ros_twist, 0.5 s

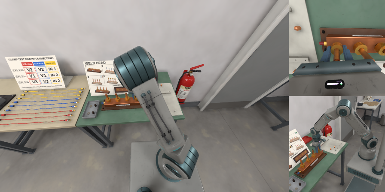R 500 191 75, 0 0 -100, -14 99 0, 37. Base. Head -2 50. Camera 1 147 678, 65 -3 -76, -4 -100 0

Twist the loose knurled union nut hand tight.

twist: {linear: {x: 0.001, y: 0.001, z: -0.001}, angular: {x: 0.00, y: 0.00, z: -2.10}}
gripper: {position: 0.027}
cmd_vel: {linear: {x: 0.000, y: 0.000}, angular: {z: 0.000}}
head: {pan: 0.00, tilt: 0.00}
